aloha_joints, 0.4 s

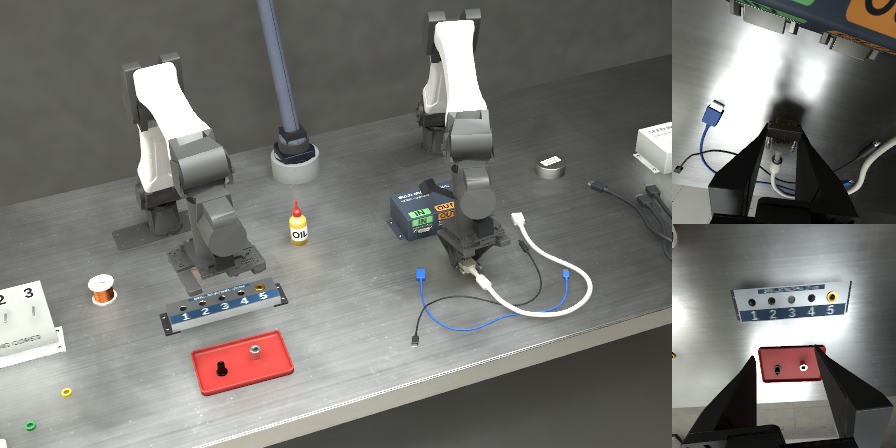R joints 1 25 75 81 90 -2, 396 -296 115, -2 1 -100, -5 100 1, 75. L joints 21 31 88 51 94 20, 431 150 14, 17 0 -98, 2 100 0, 39. Camera 1595 -542 1075, -76 29 -59, 40 91 -6
[0.372, 0.549, 1.534, 0.894, 1.633, 0.349, 0.52, 0.014, 0.443, 1.309, 1.409, 1.563, -0.038, 1.00]

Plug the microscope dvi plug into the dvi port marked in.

[0.450, 0.455, 1.610, 0.923, 1.634, 0.395, 0.39, 0.014, 0.443, 1.309, 1.409, 1.563, -0.038, 1.00]
